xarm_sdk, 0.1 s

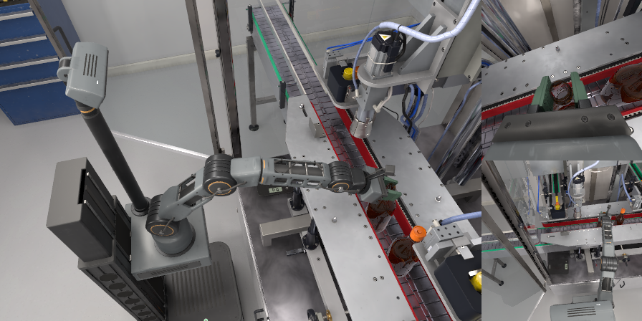R 771 -153 1111, 89 -19 -41, -21 -98 -1, 32. Camera 262 -647 2019, 7 62 -78, 98 -20 -6
arm.set_servo_cartesian([770.8, -152.8, 1110.8, -179.2, -66.0, -12.7])
arm.set_gripper_position(287)

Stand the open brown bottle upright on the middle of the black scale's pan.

arm.set_servo_cartesian([770.1, -152.2, 1119.7, -179.4, -66.0, -12.5])
arm.set_gripper_position(0)
